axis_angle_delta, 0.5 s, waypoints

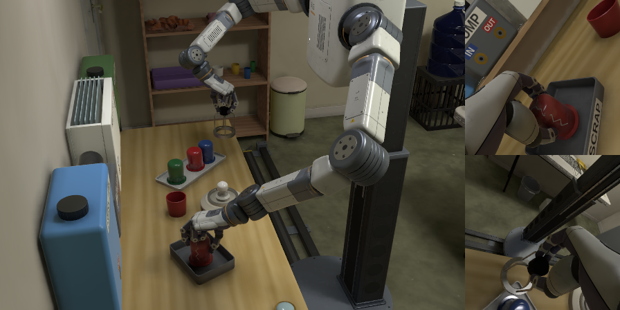R 352 -307 952, 0 0 -100, -94 34 0, 25, tips 15 26 124, 23 67 125, 6 65 125, -10 43 56, -22 42 51. L 530 258 825, 29 -1 -96, -85 45 -26, 50, tips 15 -12 125, 24 -77 125, 6 -77 125, -11 -42 56, -22 -42 51. Base. Camera 649 1356 1754, -16 -85 -51, -98 20 -2

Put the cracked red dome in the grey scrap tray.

right position: 0.0 0.0 0.1; gripper: 1.0; thumb: 0.0 1.6 -0.5; index: -0.1 -0.6 -0.2; middle: 0.0 -1.0 -0.4; ring: 0.0 0.0 0.0; little: 0.0 0.0 0.0
left position: 0.0 -0.1 -0.7; rotation: 0.26 -0.96 0.08 0.2; gripper: 3.5; thumb: 0.1 -1.9 -0.2; index: -0.2 0.8 -0.1; middle: 0.0 0.8 -0.1; ring: 0.0 0.0 0.0; little: 0.0 0.0 0.0
base: 0.0 0.0 0.0
